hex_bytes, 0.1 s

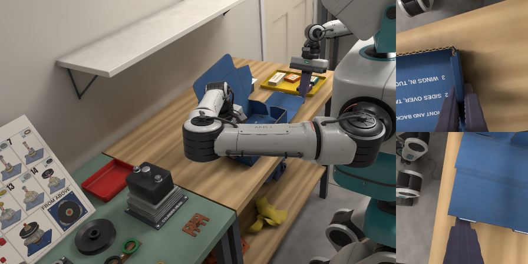R 304 713 1188, -23 94 -25, -79 -3 62, 0. L 14 726 923, 11 99 12, -67 17 -73, 8. Base. Camera 761, -8 56 83, 99 15 0

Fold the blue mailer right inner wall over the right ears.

88C8327A28157CE61AE9F8007F38087A1805800F65800800800
